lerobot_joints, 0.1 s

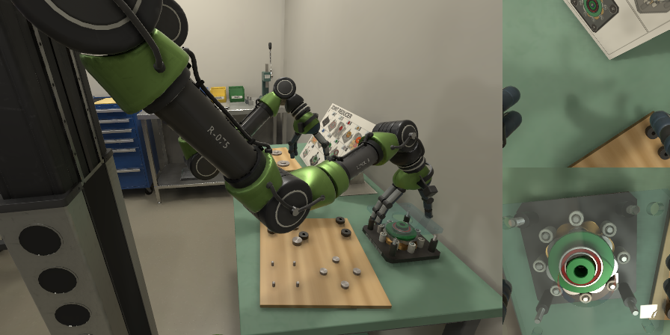R joints -23 31 74 -18 -69 -153, 675 -8 95, -1 0 -100, -100 6 1, 126, tips 0 -75 146, 12 75 146, -12 75 146. L joints 17 5 123 38 -97 127, 516 281 171, 17 3 -98, 65 -75 10, 111, tips 0 65 146, 12 -64 147, -12 -64 147. Torso joints 691. Base. Camera 191 -540 515, 13 90 -41, 99 -16 -3
{"right_j1.pos": -22.5, "right_j2.pos": 30.8, "right_j3.pos": 73.9, "right_j4.pos": -17.6, "right_j5.pos": -68.9, "right_j6.pos": -153.1, "right_grip.pos": 100, "right_thumb_x.pos": 0.0, "right_thumb_y.pos": -74.5, "right_thumb_z.pos": 145.8, "right_index_x.pos": 11.5, "right_index_y.pos": 74.6, "right_index_z.pos": 146.0, "right_middle_x.pos": -11.5, "right_middle_y.pos": 74.6, "right_middle_z.pos": 146.5, "left_j1.pos": 17.1, "left_j2.pos": 5.1, "left_j3.pos": 123.3, "left_j4.pos": 37.5, "left_j5.pos": -96.8, "left_j6.pos": 126.7, "left_grip.pos": 88, "left_thumb_x.pos": 0.0, "left_thumb_y.pos": 64.6, "left_thumb_z.pos": 145.5, "left_index_x.pos": 11.5, "left_index_y.pos": -63.9, "left_index_z.pos": 147.0, "left_middle_x.pos": -11.5, "left_middle_y.pos": -63.6, "left_middle_z.pos": 146.8, "t1.pos": 690.7, "forward.pos": 0.0, "left.pos": 0.0, "turn_left.pos": 0.0}

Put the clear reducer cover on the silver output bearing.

{"right_j1.pos": -22.5, "right_j2.pos": 31.4, "right_j3.pos": 71.9, "right_j4.pos": -17.8, "right_j5.pos": -66.9, "right_j6.pos": -152.5, "right_grip.pos": 93, "right_thumb_x.pos": 0.0, "right_thumb_y.pos": -59.5, "right_thumb_z.pos": 150.8, "right_index_x.pos": 11.5, "right_index_y.pos": 64.1, "right_index_z.pos": 149.5, "right_middle_x.pos": -11.5, "right_middle_y.pos": 62.2, "right_middle_z.pos": 150.5, "left_j1.pos": 17.1, "left_j2.pos": 5.1, "left_j3.pos": 123.4, "left_j4.pos": 37.6, "left_j5.pos": -96.9, "left_j6.pos": 126.7, "left_grip.pos": 89, "left_thumb_x.pos": 0.0, "left_thumb_y.pos": 65.4, "left_thumb_z.pos": 145.6, "left_index_x.pos": 11.5, "left_index_y.pos": -64.5, "left_index_z.pos": 147.0, "left_middle_x.pos": -11.5, "left_middle_y.pos": -63.7, "left_middle_z.pos": 146.7, "t1.pos": 690.7, "forward.pos": 0.0, "left.pos": 0.0, "turn_left.pos": 0.0}
